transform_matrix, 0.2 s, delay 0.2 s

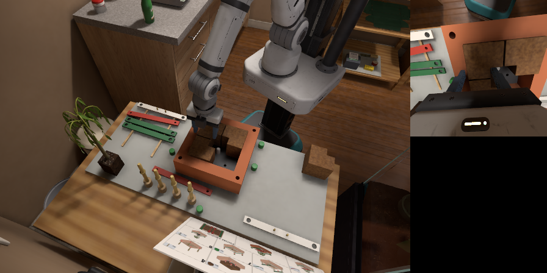R 518 24 116, 0 0 -100, -40 92 0, 63. Camera 857 387 797, -39 -42 -82, -72 70 -1
matrix: -0.915 -0.403 0.000 0.518 -0.403 0.915 0.005 0.024 -0.002 0.004 -1.000 0.116; gripper: 0.063

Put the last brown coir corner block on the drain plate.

matrix: -0.915 -0.403 0.000 0.494 -0.403 0.915 0.000 0.054 0.000 0.000 -1.000 0.157; gripper: 0.066
